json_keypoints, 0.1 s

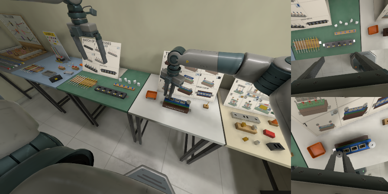R 602 48 868, 0 0 -100, -44 -90 0, 25. L 535 487 1071, 0 0 -100, 0 -100 0, 128. Camera 131 30 1324, 65 24 -73, 35 -94 0
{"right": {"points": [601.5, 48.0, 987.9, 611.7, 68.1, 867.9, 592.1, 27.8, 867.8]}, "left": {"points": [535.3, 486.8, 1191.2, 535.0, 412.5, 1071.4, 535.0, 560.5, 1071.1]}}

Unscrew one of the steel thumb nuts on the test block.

{"right": {"points": [600.8, 48.0, 987.7, 597.2, 64.1, 867.7, 604.8, 32.1, 867.7]}, "left": {"points": [535.0, 486.9, 1191.3, 534.8, 412.7, 1071.5, 534.8, 560.7, 1071.2]}}
